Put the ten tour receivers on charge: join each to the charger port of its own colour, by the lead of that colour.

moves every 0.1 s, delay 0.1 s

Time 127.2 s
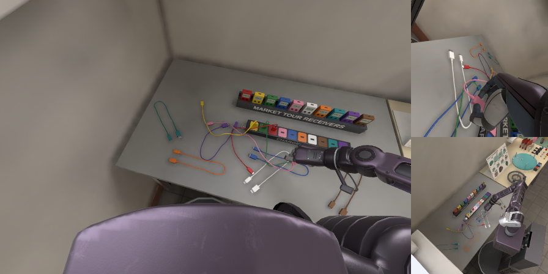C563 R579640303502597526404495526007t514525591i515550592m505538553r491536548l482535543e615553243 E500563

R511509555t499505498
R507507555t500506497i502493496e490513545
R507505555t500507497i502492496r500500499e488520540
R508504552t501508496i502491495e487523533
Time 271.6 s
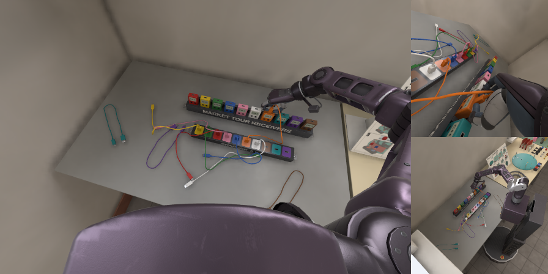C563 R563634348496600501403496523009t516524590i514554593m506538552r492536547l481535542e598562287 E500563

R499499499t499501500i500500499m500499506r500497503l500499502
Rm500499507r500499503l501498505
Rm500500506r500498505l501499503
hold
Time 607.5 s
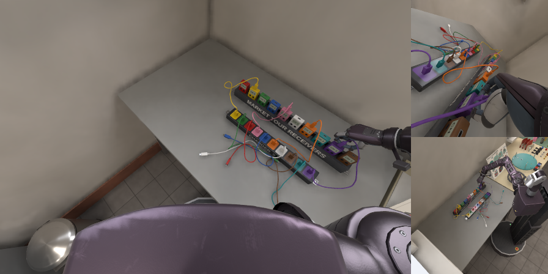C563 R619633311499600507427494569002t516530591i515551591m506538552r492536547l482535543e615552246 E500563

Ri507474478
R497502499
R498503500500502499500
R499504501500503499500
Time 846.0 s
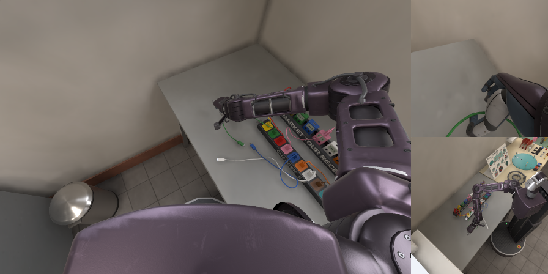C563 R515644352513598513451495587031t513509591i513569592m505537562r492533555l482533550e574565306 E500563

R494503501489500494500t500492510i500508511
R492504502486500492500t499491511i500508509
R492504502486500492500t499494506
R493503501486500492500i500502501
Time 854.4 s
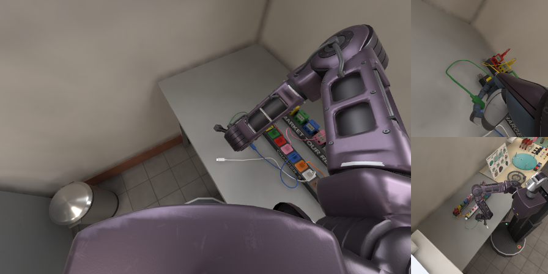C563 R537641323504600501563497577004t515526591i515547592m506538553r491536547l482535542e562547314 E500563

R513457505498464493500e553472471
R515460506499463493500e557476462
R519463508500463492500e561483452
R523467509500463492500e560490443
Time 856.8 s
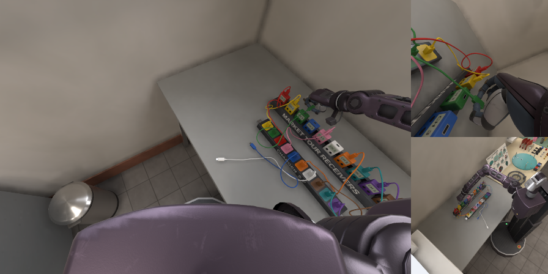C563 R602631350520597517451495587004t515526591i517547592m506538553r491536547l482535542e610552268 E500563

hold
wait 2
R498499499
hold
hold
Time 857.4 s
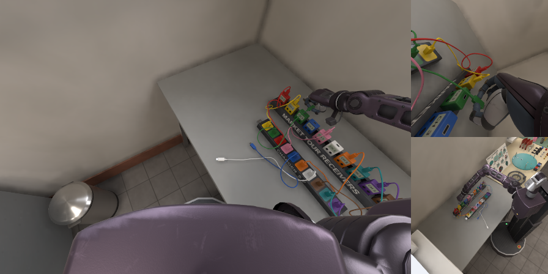C563 R602631350520597517451495587004t515526591i517547592m506538553r491536547l482535542e610552268 E500563

R497502499
R497505499500499499500t501505497i500494496
R497506499t501505498i500494497
R498505500500500500500t501504498i500495497
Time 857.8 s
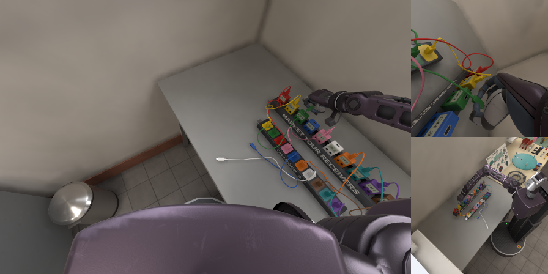C563 R602632350520596517450495587004t515526591i517547592m506538553r491536547l482535542e610552269 E500563

R499505500t500504498l500500501
R499506500t500503498m500500501
R498506499i500496498r500499501
R496505498t500503499
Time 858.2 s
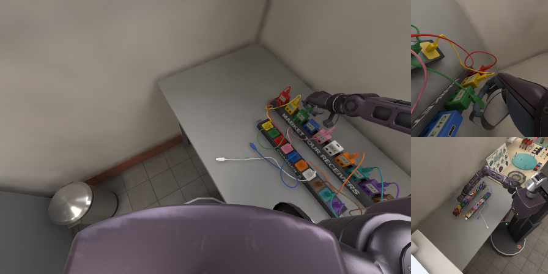C563 R602634350520596517450495587004t516526591i516547592m506538553r491536547l481535543e609553270 E500563

R496504497m500500501l501499501
R496503498r500500501e500504497
R496503498
R497503498m500500501
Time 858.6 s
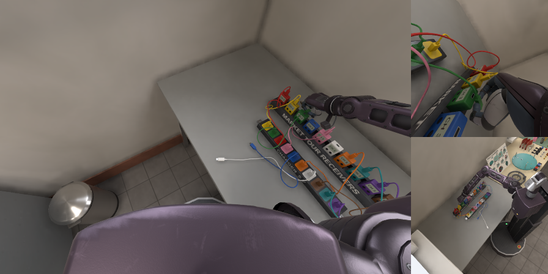C563 R601636350520596517450495587004t515526591i515547592m506538554r491535548l482534544e609554270 E500563

R496502498
hold
R496501498l500500501
Re501505496
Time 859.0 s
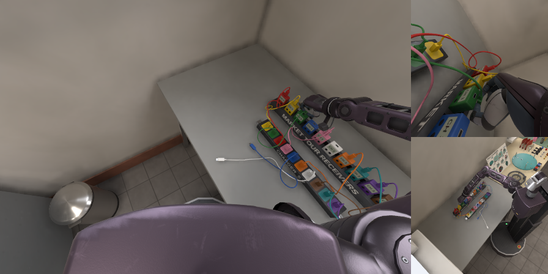C563 R600638349520596517450495587004t515526591i515547592m506538555r491536549l482534544e609556270 E500563

R496501498
hold
hold
R497501498
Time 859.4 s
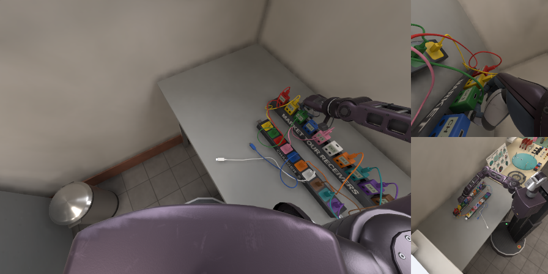C563 R600638349520596517450495587004t514526591i515547592m506538555r491536549l482534545e609557269 E500563

hold
hold
R502492501499500502500t501505498i501493496
R505483502496500506500t502508497i502491495l500500499
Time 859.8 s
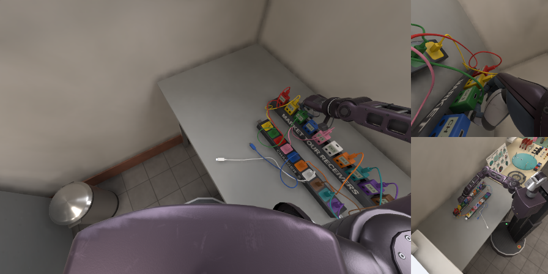C563 R600638349520596517450495587004t514526591i515547592m506538555r491536549l482534545e609557269 E500563

R500477500491500516500m500500499r500500499l500501499
R490477494486500526500t501507497m500500498r500500498l500501498
R479485490484500531500r500501498
R474494487484499531500
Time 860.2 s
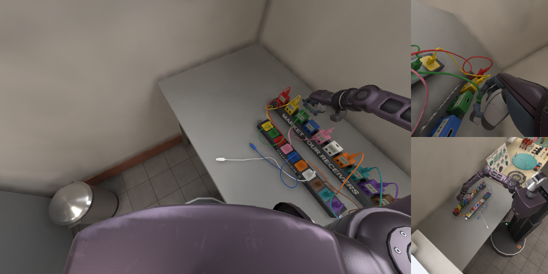C563 R600631348501600506452496587004t515525591i517546592m506538554r492536548l482535544e609557268 E500563

R478506489489499521500t501508496
R487512493494500510500
R496511498
R502506501501500498500
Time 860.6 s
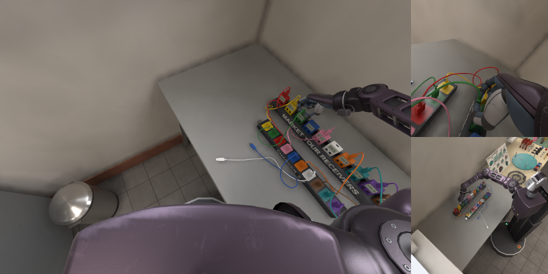C563 R591632344471595490452495588004t515526591i517547592m506538553r492536547l481535543e608562271 E500563

R505500503504500492500e501493499
R506497503507500487500
R506496503509500484500
R506497503510500483500
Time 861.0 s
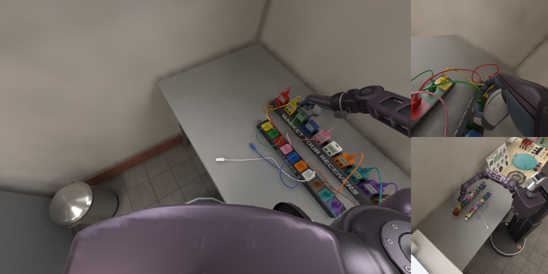C563 R593633345480598494452495588004t515526591i517547592m506538553r492536547l481535543e608561270 E500563

R505498503509500484500
R503499502508500487500
R500499501505500492500
Rt500510496i501490495
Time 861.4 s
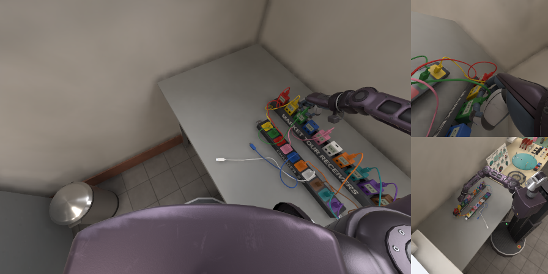C563 R596633347501600506451495587004t516526591i517547592m506538553r492536547l481535543e610557268 E500563

R497498499
R496496498
R497493498499500501500
R498491499498500503500
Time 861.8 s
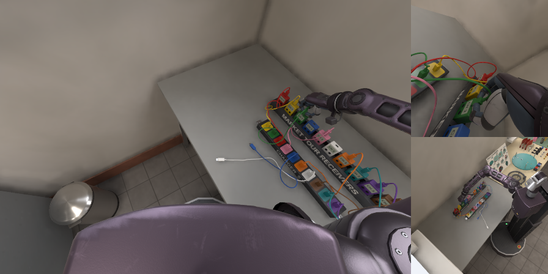C563 R595632346503600508451495587004t515525591i515546592m506538553r492536547l481535543e610556267 E500563

R498492499
hold
R499498500
hold
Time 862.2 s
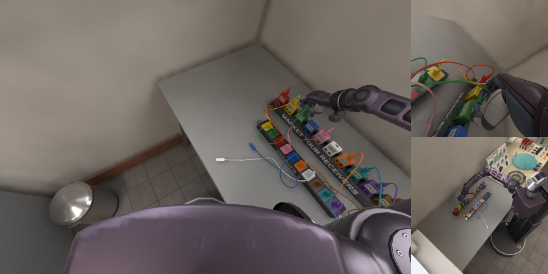C563 R595630346501600506451495587004t515525591i515546593m506538553r492536547l481535543e610556266 E500563

hold
hold
hold
R503495501499500502500t501513494i503488492
R506491503499500503500t502519490i504483488
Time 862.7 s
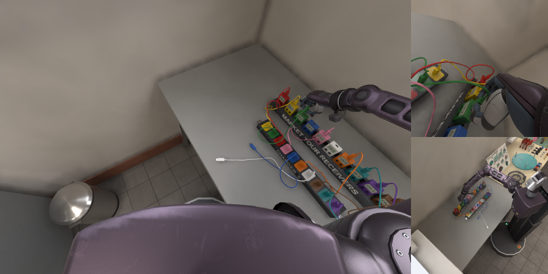C563 R595630346500600506451495587004t515525591i515546593m506538553r492536547l481535543e610556266 E500563

R505492503499500503500t502521487i505480485
Rt502522487
hold
Ri505480484
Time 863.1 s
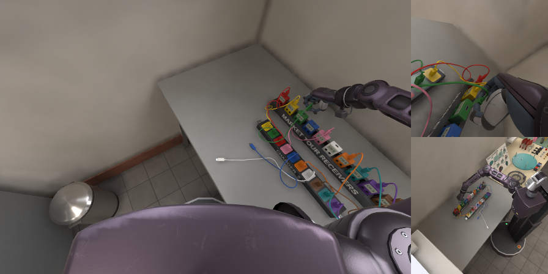C563 R597628347497600505451494587004t515526591i515546593m506538553r492536547l481535543e610556267 E500563

hold
hold
R499502499499499500500
R498504499499497501500
R498506499499496502500
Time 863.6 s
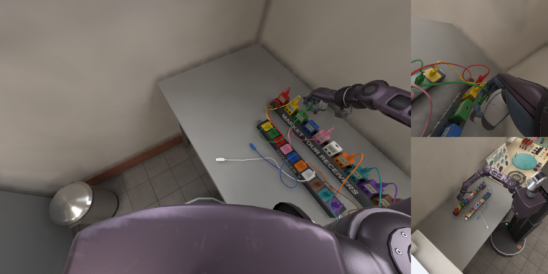C563 R597628347497600505451494587004t515526591i515546593m506538553r492536547l481535543e610556267 E500563

R498506500499496502500
R499506499
R499505500
R499504499
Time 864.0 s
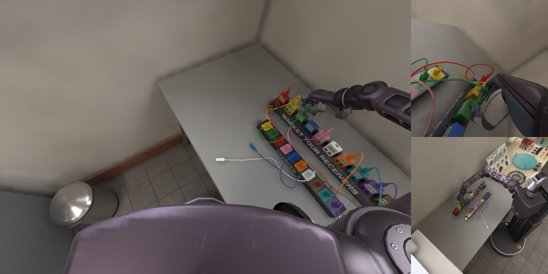C563 R597631347494600503447494585004t515526591i515546593m506538553r492536547l481535543e609558269 E500563

R499502499
R499501499
R499501500
R499501500499498500500
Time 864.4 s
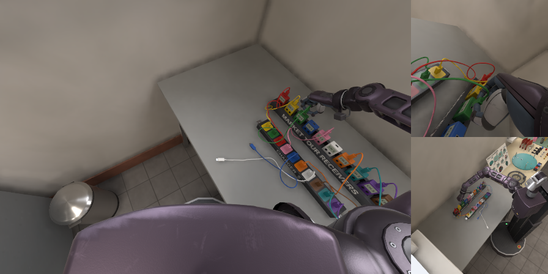C563 R597632347495600503447494584004t515526591i515546593m506538553r492536547l481535543e609559269 E500563

R499501500
R499501499500501500500
R499502499500505499500
R499502499498503498500
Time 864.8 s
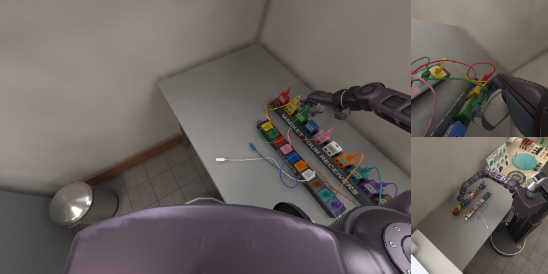C563 R597632347494600502446495584004t514526591i515546593m506538553r492536547l481535543e609559270 E500563

R499502500496499498500
R499502501498496502500
R500503500501496505500
R500503498504499504500
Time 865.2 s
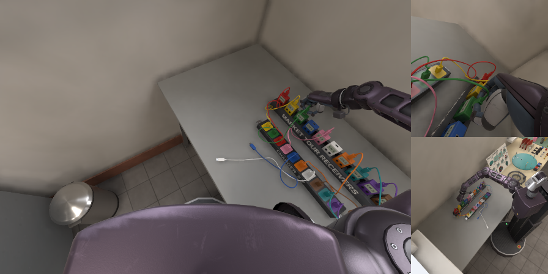C563 R597632347495600500446498584004t514526591i515546593m506538553r492536547l481535543e608559271 E500563

R499503498506502500500
R498504498504504495500
R497504499500504493500
R498504500497501495500
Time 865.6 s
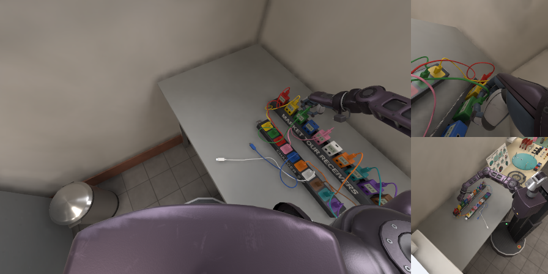C563 R597633347494600506448492585004t514526591i515547593m506538553r492536547l481535543e609560268 E500563

R498504501496498499500
R499504500497498502500
R500504500500499502500
hold
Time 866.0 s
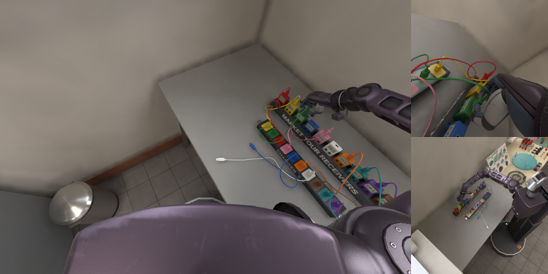C563 R597633348497600502447497585004t514526591i515547593m506538553r492536547l481535543e609559270 E500563

hold
hold
R499504499t504526483i506477480
R499505499t504526482i506476478
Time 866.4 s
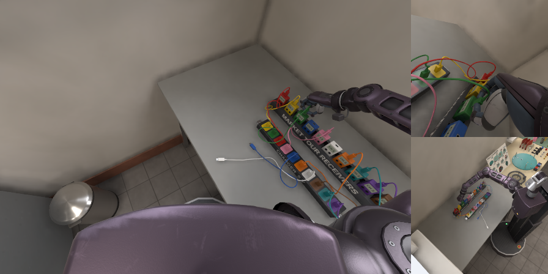C563 R597633348496600503447495585004t514526591i515547593m506538553r492536547l481535543e609560270 E500563

R499506499t504527482
R499506500
R498506500
R498507499
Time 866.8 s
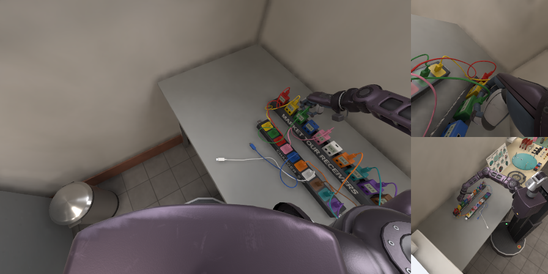C563 R597633348496600503447495585003t515526591i516547593m506538553r492536547l481535543e609560270 E500563

R498507499e499500503
R498507499
R498508500
hold
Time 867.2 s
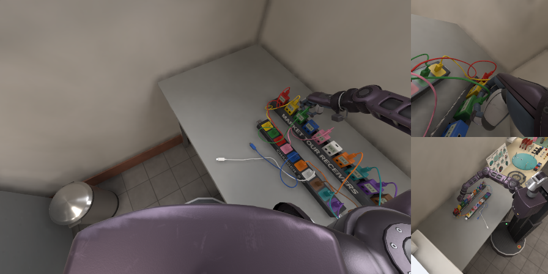C563 R597634348496600504447495585003t515526591i516547593m506538553r492536547l481535543e609559271 E500563

hold
hold
hold
R499504499
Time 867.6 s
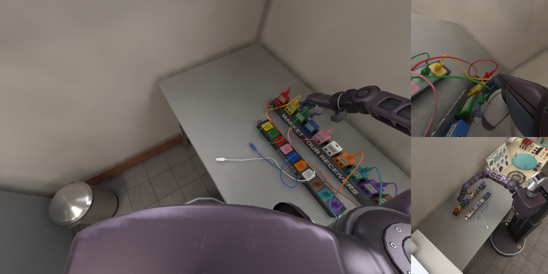C563 R597635348496600503447495585003t514526591i516547593m506538553r492536547l481535543e608560271 E500563

hold
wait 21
Rt505526482
hold
hold
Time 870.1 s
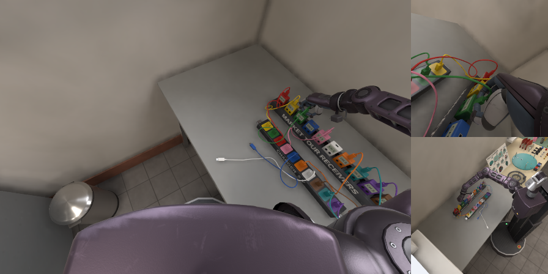C563 R597635348496600503447495585003t515526591i516547593m506538553r492536547l481535543e608560271 E500563

Rt505524484i506477481
R498502499t504523486i505478483
R498500499t504522487i505479484
R499499500t504521488i505480485
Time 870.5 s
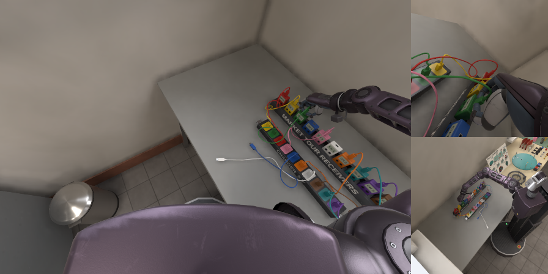C563 R597634347496600503447495585003t515526591i515547593m506538553r492536547l481535543e608559270 E500563

R499498500t504520488i505481485
Ri505481486
R498497500t503519489
hold
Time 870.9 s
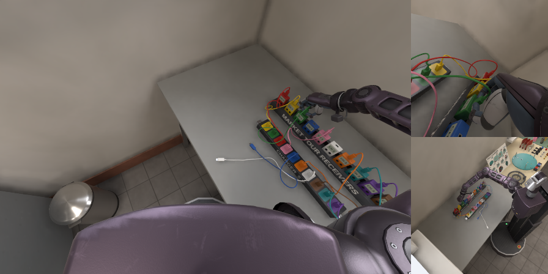C563 R597634347496600503447496585003t517526591i515546593m506538553r492536547l481535543e608559270 E500563

Ri505482486
R499499499500500501500
hold
hold
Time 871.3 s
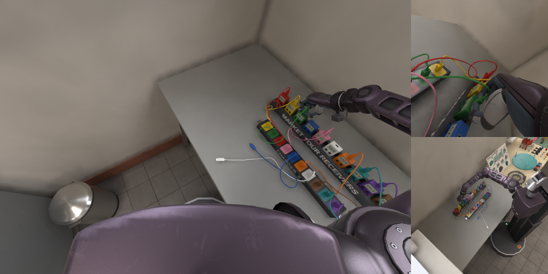C563 R597634347495600503447495585003t517526591i515546593m506538553r492536547l481535543e608559270 E500563

R499501499t501514493i503487491
R499503499t500504498i501496498
Rt500499500i500501500
Rt500496500i499503500
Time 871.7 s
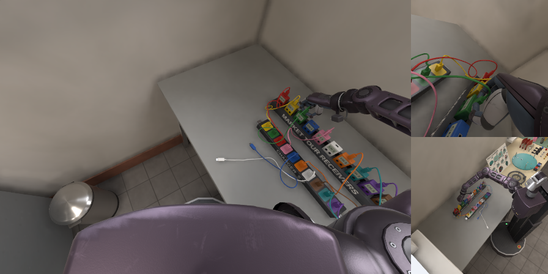C563 R597634347495600503447495585004t517526591i515547593m506538553r492536547l481535543e608560270 E500563

Rt500494500i499506500
Rt498490499i498513498m500499504r500500503l500500502
R498499500t498496500i499510499m500500505r500498505l500499503
Rt498501500i499505499m500500506r500497504l501498505
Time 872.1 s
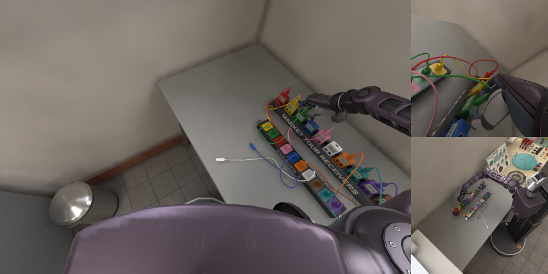C563 R597635347495600503447495585016t516517591i514556592m506537555r492536549l481535544e608560270 E500563

Rm500500505r500498504l500499503
R499498499i500499500m500499504r500499504
R499497499r500501503l500500501
R499495499m500500502r500500502l501500501
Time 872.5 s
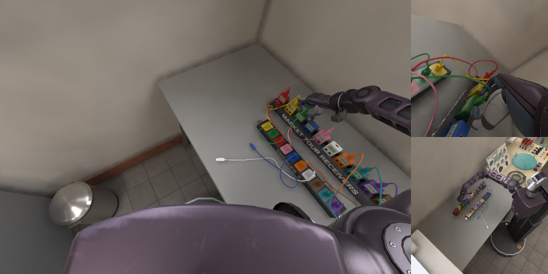C563 R597634347495600503447495585015t514520591i514558592m506536561r492533554l481534547e608560270 E500563

R499494500l501499502
R499492500l500500501
R501484499l500500501
R501474499l500500501
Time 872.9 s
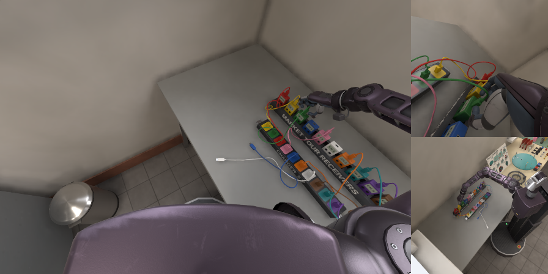C563 R597632347495600503447495585014t514520591i514558592m506537563r492534555l482533549e609559269 E500563

R498463497501500499500
R493458493
R483460488501500499500
R475467485501500499500
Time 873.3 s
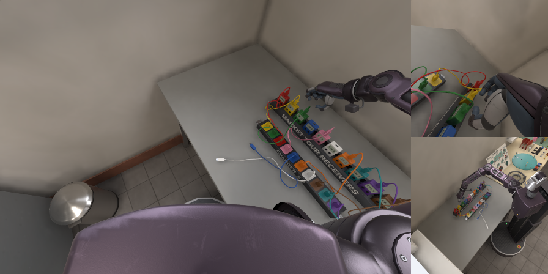C563 R596618346496600504447495585014t514520591i514558592m506537563r492534555l482533550e611553264 E500563

R480480488
R490492495
hold
R499500501500500500500
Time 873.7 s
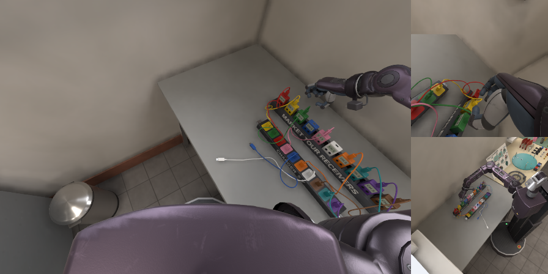C563 R590611342497600505447495585014t514520591i514558592m506537563r492534555l482533550e613550259 E500563

hold
R498499499
hold
hold
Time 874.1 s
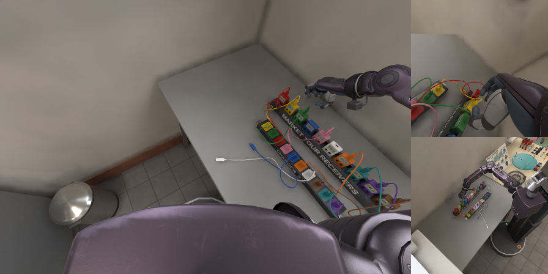C563 R590611342497600505447495585014t514520591i514558592m506537563r492534555l482533550e613550259 E500563

R484509493500491500500t500501500
R469518487500480500500
R459524483499468499500
R457524482499461499500e493507523
